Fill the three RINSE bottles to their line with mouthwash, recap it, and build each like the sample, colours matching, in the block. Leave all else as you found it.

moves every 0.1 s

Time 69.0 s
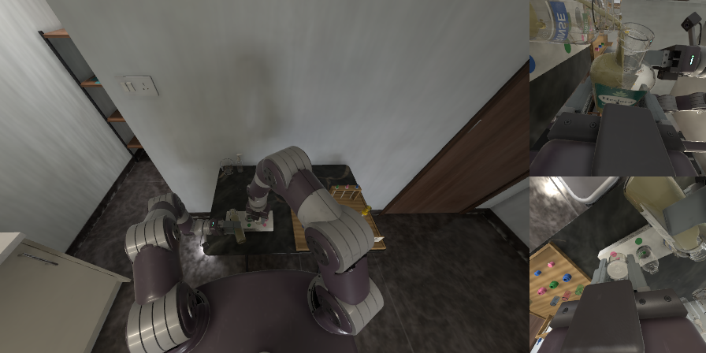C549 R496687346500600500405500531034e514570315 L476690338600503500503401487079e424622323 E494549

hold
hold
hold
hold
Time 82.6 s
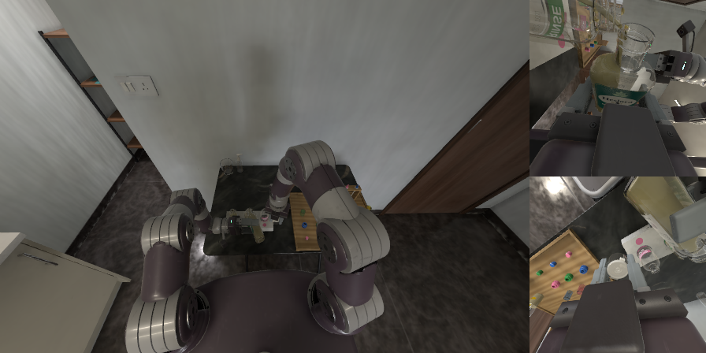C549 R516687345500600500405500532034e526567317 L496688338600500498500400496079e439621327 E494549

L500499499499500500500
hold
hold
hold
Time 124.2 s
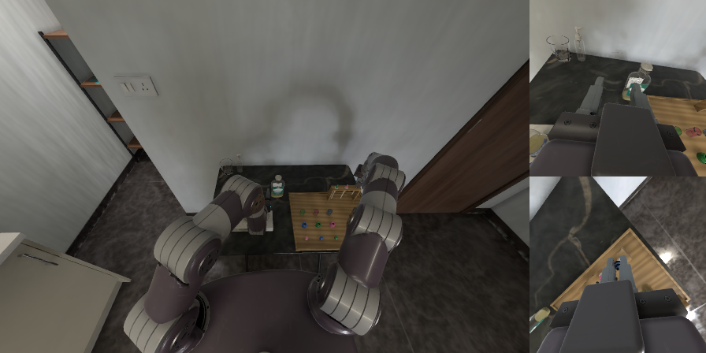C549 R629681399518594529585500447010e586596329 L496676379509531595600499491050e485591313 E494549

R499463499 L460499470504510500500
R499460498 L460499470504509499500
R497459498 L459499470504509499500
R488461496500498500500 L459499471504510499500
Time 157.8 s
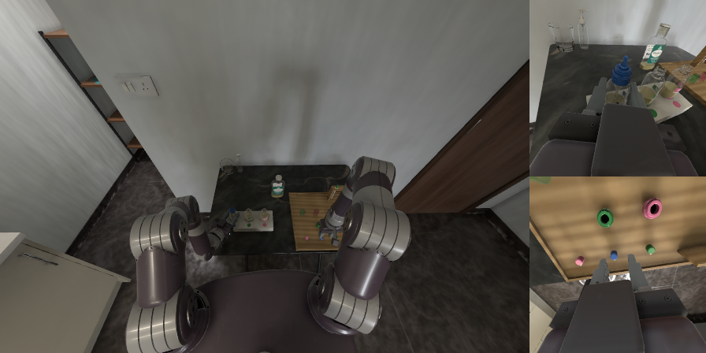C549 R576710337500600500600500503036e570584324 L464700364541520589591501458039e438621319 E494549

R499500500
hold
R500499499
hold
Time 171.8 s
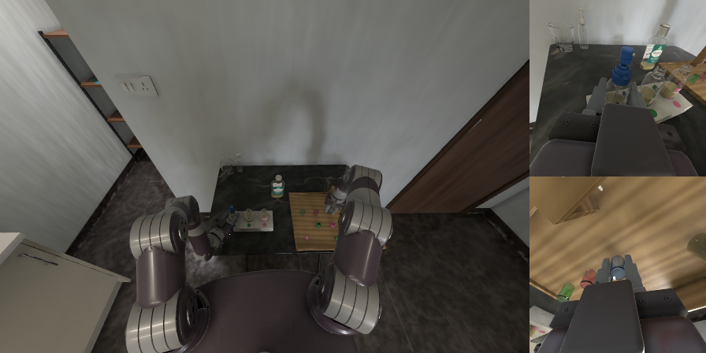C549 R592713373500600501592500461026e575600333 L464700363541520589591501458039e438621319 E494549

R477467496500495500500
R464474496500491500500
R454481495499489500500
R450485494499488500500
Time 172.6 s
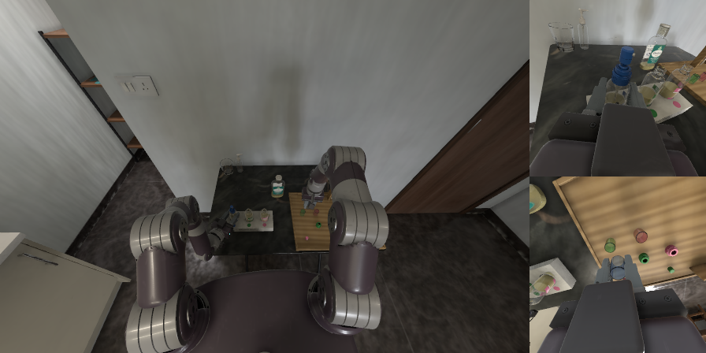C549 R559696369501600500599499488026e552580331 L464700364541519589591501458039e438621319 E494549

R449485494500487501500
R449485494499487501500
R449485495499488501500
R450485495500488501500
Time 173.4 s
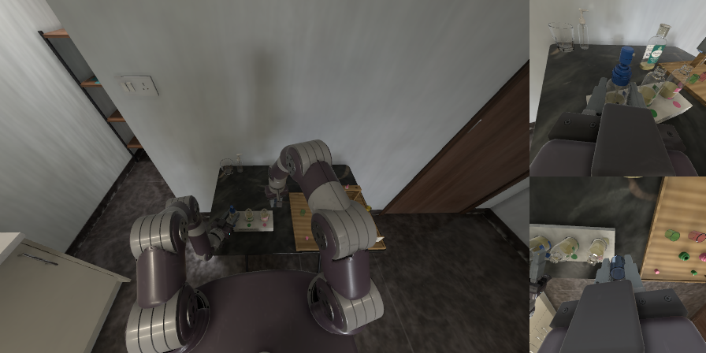C549 R513683365500600501596499527026e526571324 L464700364541519589591500458039e438621319 E494549

R450485494499487501500
R450485494500487500500
R450485494500488500500
R450485494500488501500
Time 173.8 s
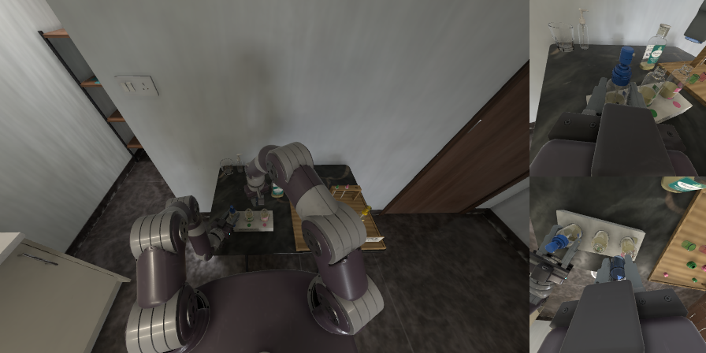C549 R494678364501600501591499542026e515571320 L464700364541519589591500458039e438621319 E494549

R450485494500487501500
R450485494500487501500
R453488494500488501500
R464500495500491501500
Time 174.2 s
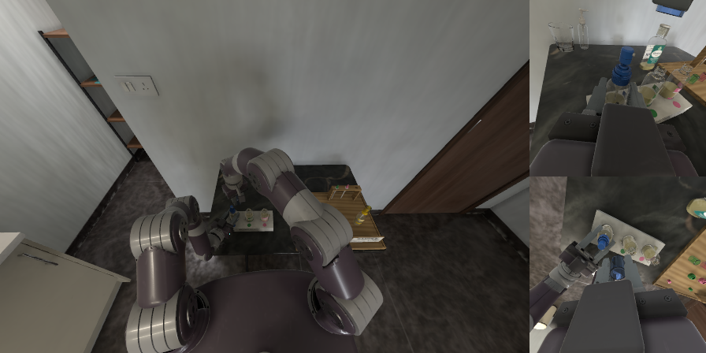C549 R470671361501600500580499560025e505574316 L464700364541519589591500458039e438621319 E494549

R477513497500494501500
R489520498500497501500
R497523499
R501523499
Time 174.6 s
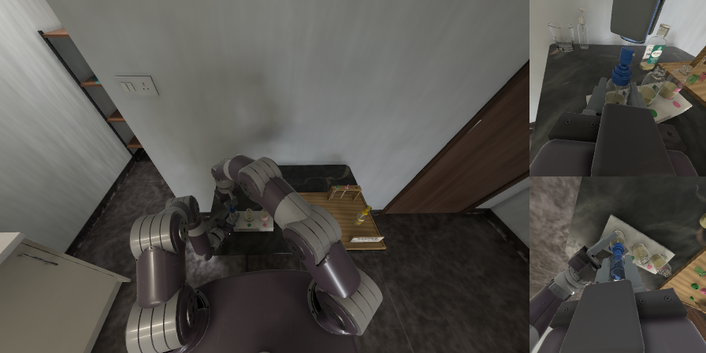C549 R464679361500600500576500565025e500581318 L464700364541519589591500458039e438621319 E494549

R502520499
R501511499
R501503499
hold
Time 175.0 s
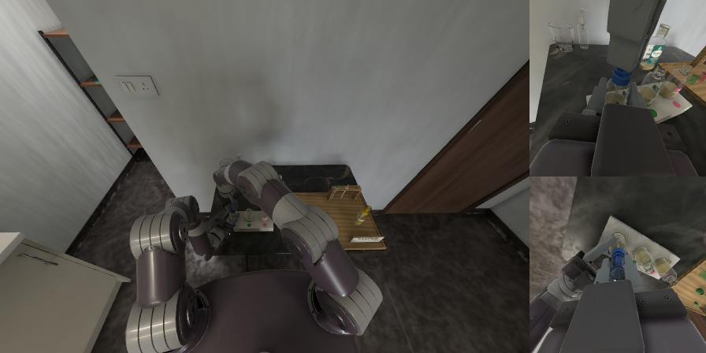C549 R464685361500600500576500564025e499585319 L464700364541519589591500458039e438621319 E494549

hold
hold
hold
hold
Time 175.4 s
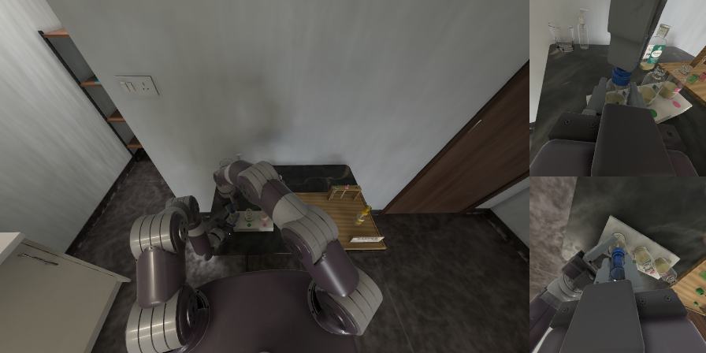C549 R464685361500600500576500564025e499585319 L464700364541519589591500458039e438621319 E494549

hold
hold
R502499499
hold
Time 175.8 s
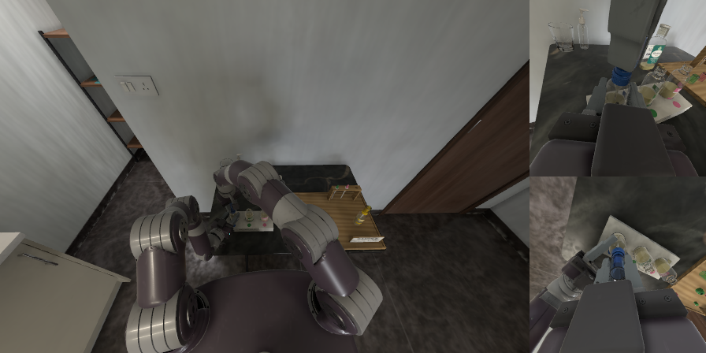C549 R464685361500600500576500564025e499585319 L464700364541519589591500458039e438621319 E494549

R502499499
hold
hold
R501500500
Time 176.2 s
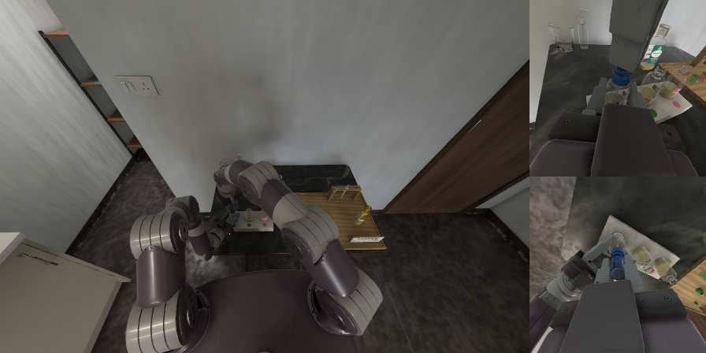C549 R464685361500600500576500564025e499584319 L464700364541519589591500458039e438621319 E494549

R501501501
R501502500
R501503499
R501503499
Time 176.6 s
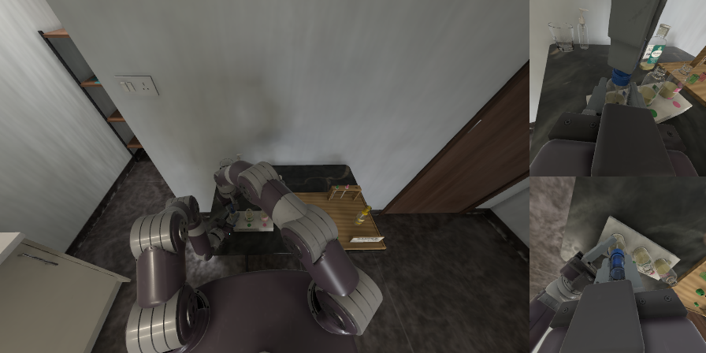C549 R464686361500600500576500564025e499586319 L464700364541519589591500458039e438621319 E494549

R501503499
hold
hold
R501504499
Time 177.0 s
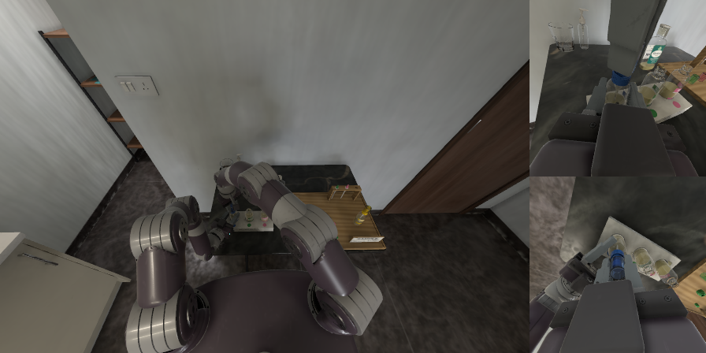C549 R464687361500600501576500564025e499586319 L464700364541519589591500458039e438621319 E494549

R501507499
R502508498
R502507498
R502503498
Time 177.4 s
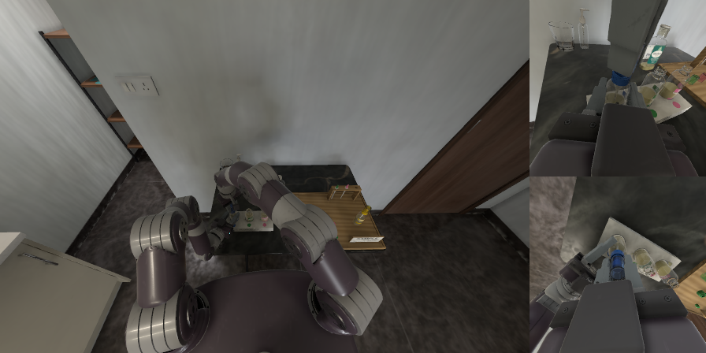C549 R464687362499600501576500564025e499586320 L464700364541519589591499458039e438621320 E494549

R502499498
hold
R501499499
hold
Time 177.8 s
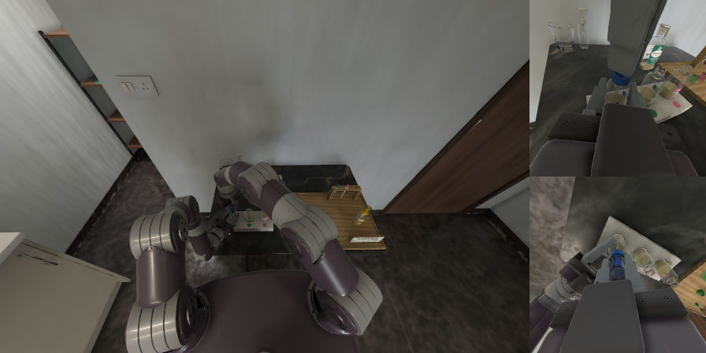C549 R464686361500600500576500564025e499586319 L464700364541519589591500458039e438621319 E494549

hold
R501496499
R501494499
R501495499
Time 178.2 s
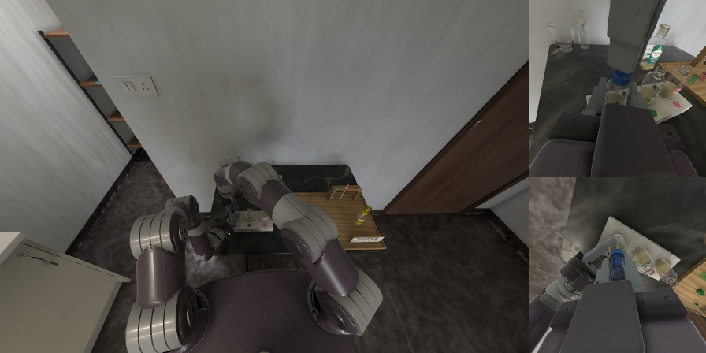C549 R464685361500600500576500564025e499585319 L464700364541519589591500458039e438621319 E494549

hold
hold
hold
hold
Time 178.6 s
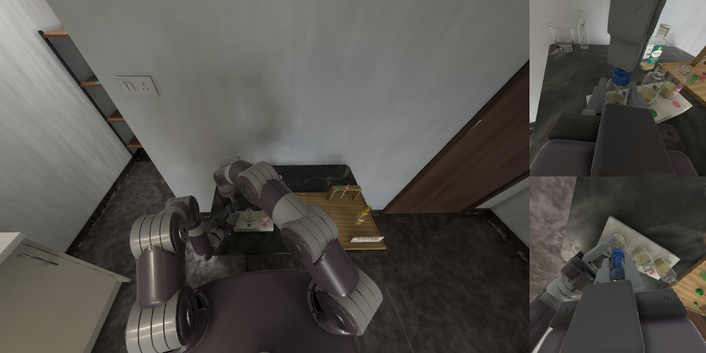C549 R464685361500600500576500564025e499585319 L464700364541519589591500458039e438621319 E494549

R501500499
R502502499
R502503499
R501503499
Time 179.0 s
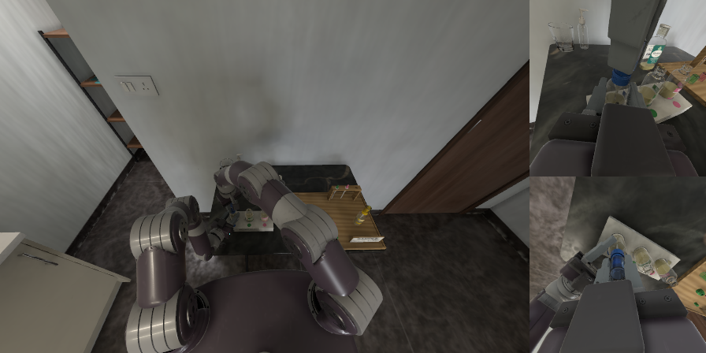C549 R464686361500600500576500564025e499586319 L464700364541519589591500458039e438621319 E494549

R501503499
hold
hold
R501505499
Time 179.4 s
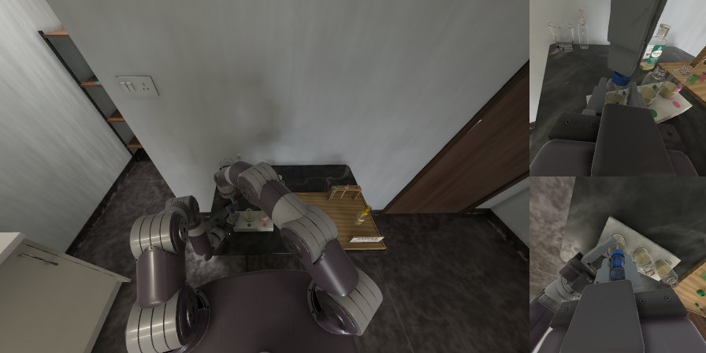C549 R464687361500600501576500564025e499586319 L464700364541519589591500458039e438621319 E494549

R501508499
R502509498
R502508498
R502504498
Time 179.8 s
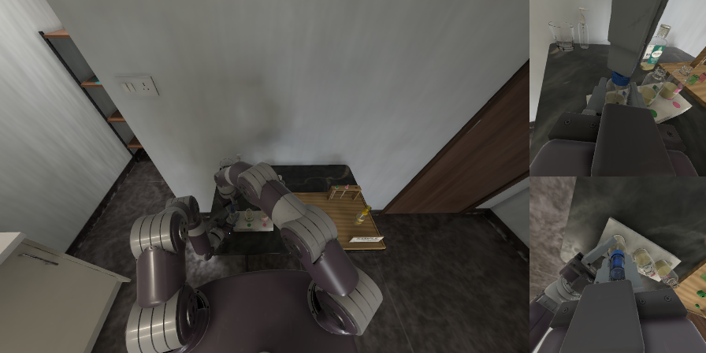C549 R464687362499600501576500564025e499586320 L464700364541519589591499458039e438621320 E494549

R502499498
hold
R502499499
hold
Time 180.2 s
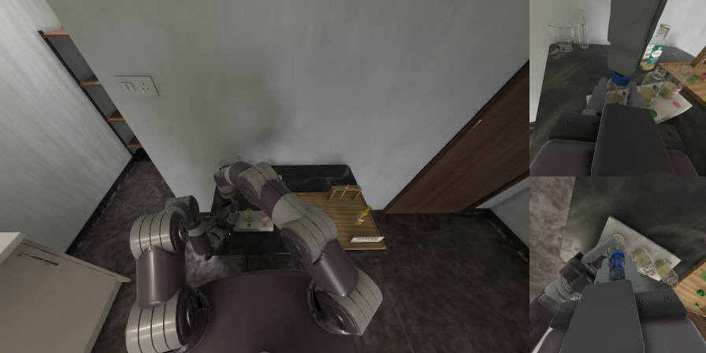C549 R464686361500600500576500564025e499586319 L464700364541519589591500458039e438621319 E494549

R501499499
hold
hold
R501497500
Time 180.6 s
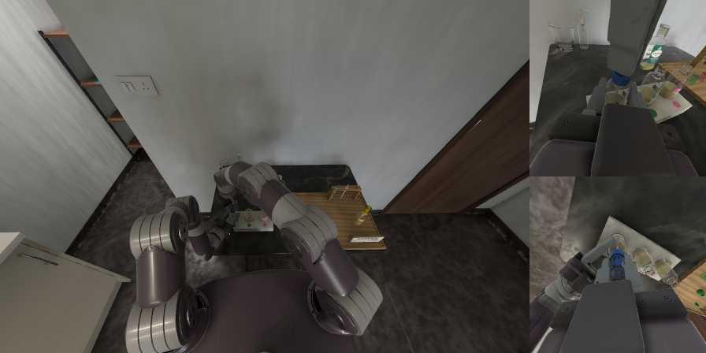C549 R464686361500600500576500564025e499586319 L464700364541519589591500458039e438621319 E494549

R500496500
hold
hold
hold
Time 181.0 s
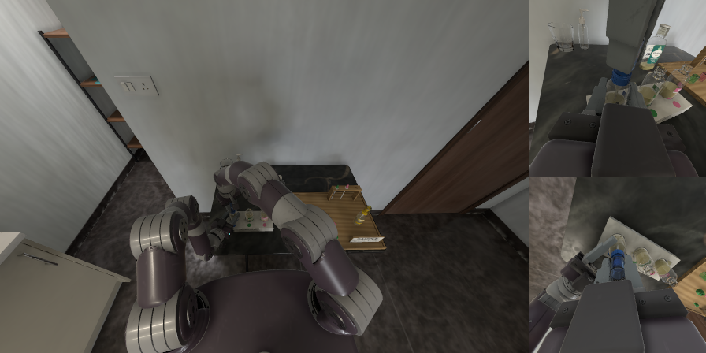C549 R464686361500600500576500564025e499586319 L464700364541519589591500458039e438621319 E494549

hold
hold
R501501499
R501503499
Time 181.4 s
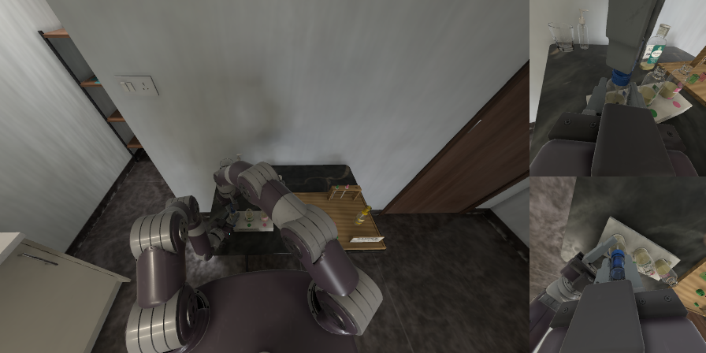C549 R464686361500600500576500564025e499586319 L464700364541519589591500458039e438621319 E494549

R501504499
R501503500
hold
R501499499
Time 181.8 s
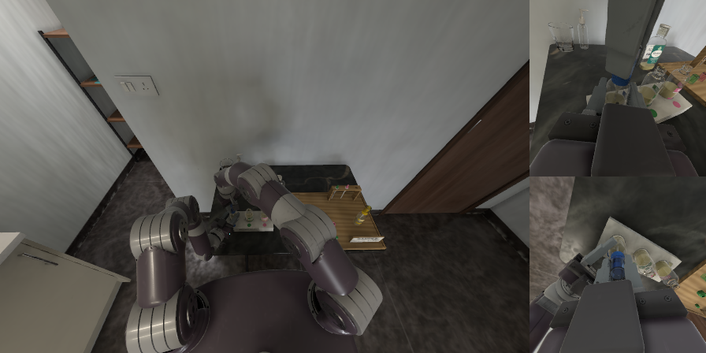C549 R464688361500600500576500564025e499587319 L464700364541519589591500458039e438621319 E494549

hold
hold
R501504499
R501507499
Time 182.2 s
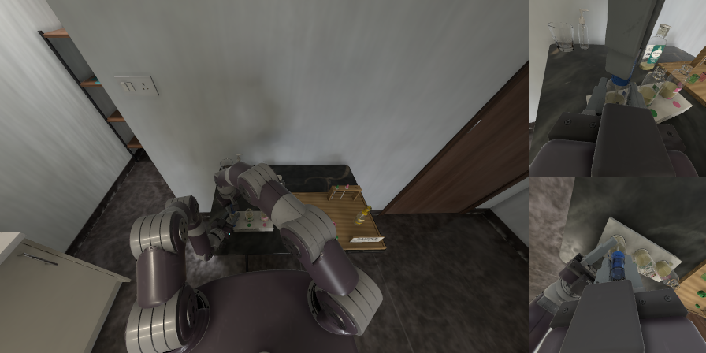C549 R464688361500600500576500564025e499587319 L464700364541519589591500458039e438621319 E494549

R502507499
hold
R502501499
R502497498
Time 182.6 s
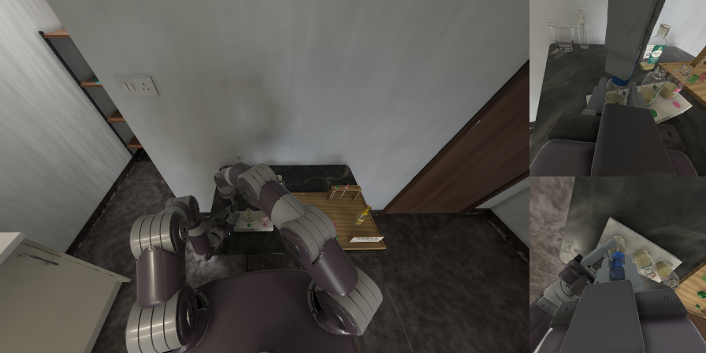C549 R463688362500600501576500564025e499588320 L464700364541520589591500458039e438621320 E494549

R502496499
hold
hold
hold
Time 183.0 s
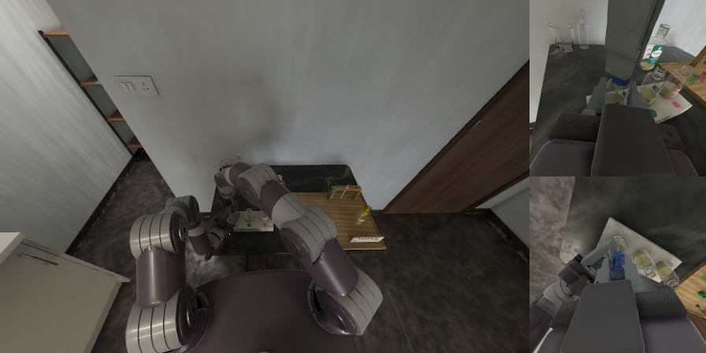C549 R464688361500600501576500564025e499587319 L464700364541520589591500458039e439620319 E494549

R501498499 L501500499500500499511
R501499499499500499520
hold
hold
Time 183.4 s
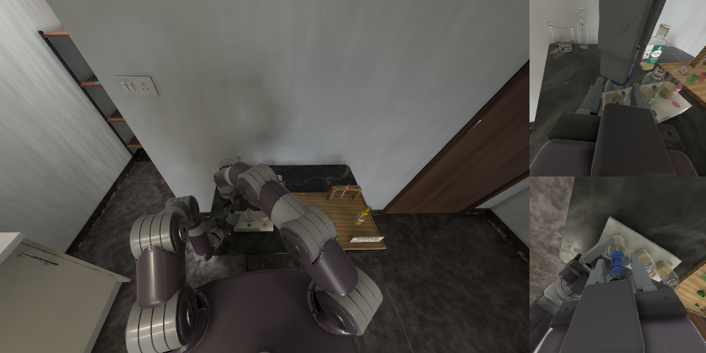C549 R464688361500600500576500564045e499587320 L464700364541519589591499458050e438621319 E494549

hold
R501499499 L500498498
R501492499 L496497489
R501483499e501495499 L491495478e483499497
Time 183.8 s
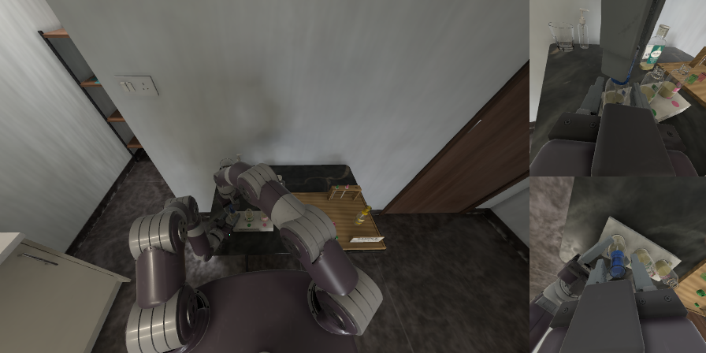C549 R464687361501600500576500564045e499587319 L463700362541519589591499458050e437621318 E494549

R501474499 L488493471
R503469499500500501488 L488492470
R512470502501502501500 L500494476
R525475505501505501500 L516497485
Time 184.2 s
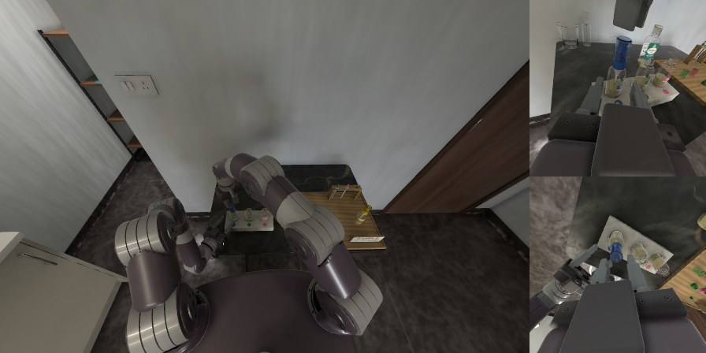C549 R465675362499600500577500564034e503577317 L459696351541519589591499458050e429619315 E494549

R538486509501508501500 L531498494
R548495513502511501500 L538499498
R552500514503512501500 L535499500
R552500513503512502500 L527499499
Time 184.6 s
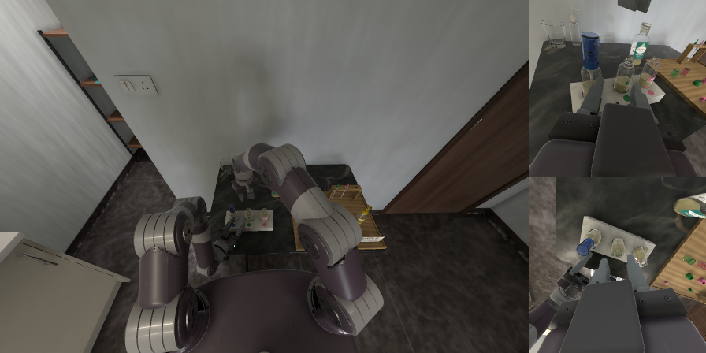C549 R484671367497600504586500551033e513570318 L473696349541519589591499458050e447620319 E494549

R551500513504512501500 L515499498
R551500513504512501500
R551500513504512501500
R552500514504512500500 L500499500
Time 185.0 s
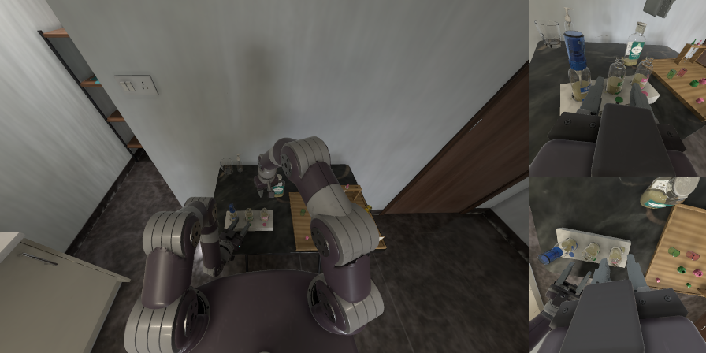C549 R506671373495599510594501535033e525566320 L477696349541519589591499458050e453620319 E494549

R552501514504511500500
R552501514504511500500
R553500514504512500500
R552500514504512499500
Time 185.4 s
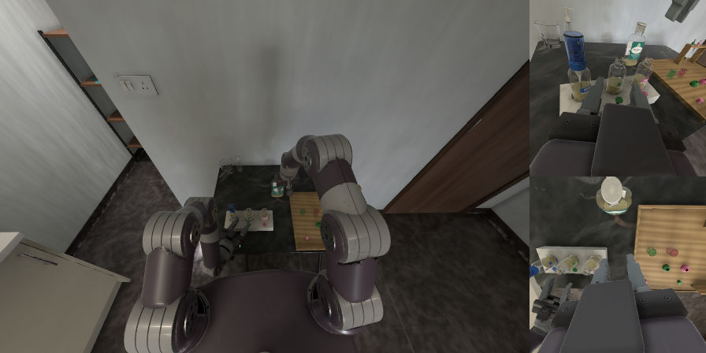C549 R528672379497599516598500519033e537565322 L477696349541519589591499458050e453620319 E494549

R552500514504512499500
R553500513504512499500
R553500513505512499500
R553500514505512499500
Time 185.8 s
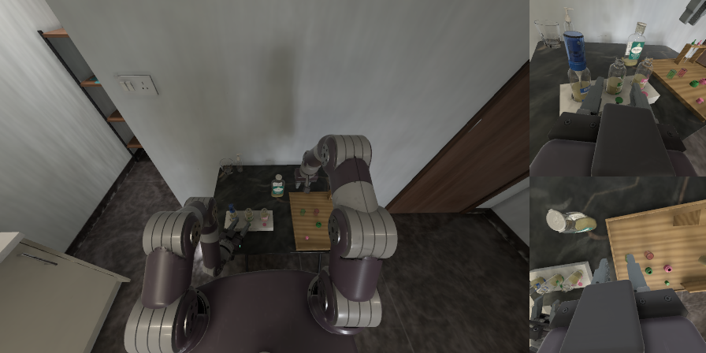C549 R551672385500598522600500501033e548566323 L477696349541519589591499458050e452620319 E494549

R552500513504512499500
R552500514504512498500
R553500514504512498500
R553499514504512499500
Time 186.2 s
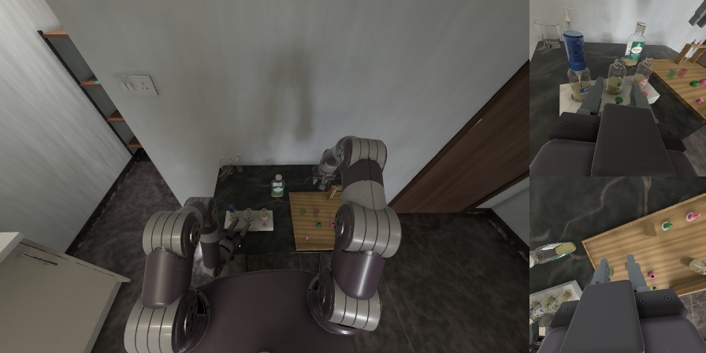C549 R573672391505596527599499483033e559570325 L477696349541519589591500458050e452620319 E494549

R552500513504512499500
R552500513504512498500
R550502512504511499500
R545505511504510499500
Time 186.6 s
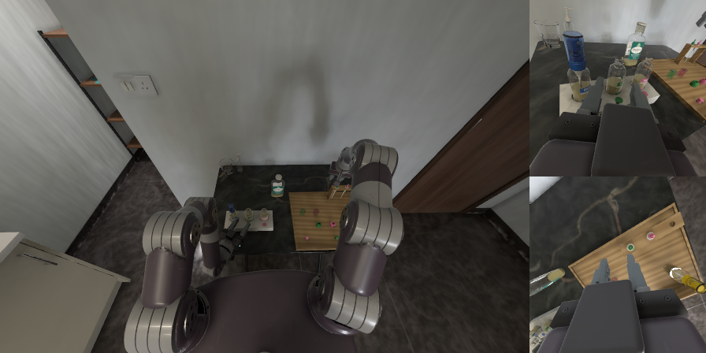C549 R595673397511595530594500466033e570577327 L476696349541519589591500458050e452620319 E494549

R528515507503506499500
R511521503
R502515500501501499500
hold
